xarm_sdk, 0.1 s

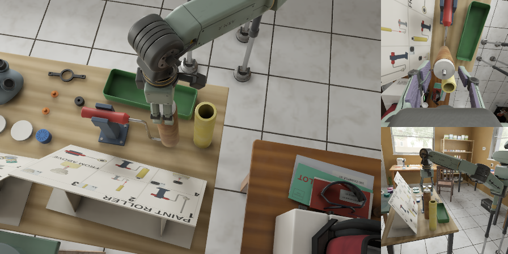R 796 -97 1050, 0 0 -100, -100 -7 0, 62. Base. Camera 1103 5 1790, -33 -5 -94, -16 99 1
arm.set_servo_cartesian([796.3, -97.1, 1050.1, 179.8, -0.1, -86.1])
arm.set_gripper_position(439)
base.move(0.0, 0.0, 0.0)

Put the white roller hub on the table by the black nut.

arm.set_servo_cartesian([795.6, -97.6, 1051.0, 179.8, -0.1, -86.2])
arm.set_gripper_position(240)
base.move(0.1, 0.1, 0.0)
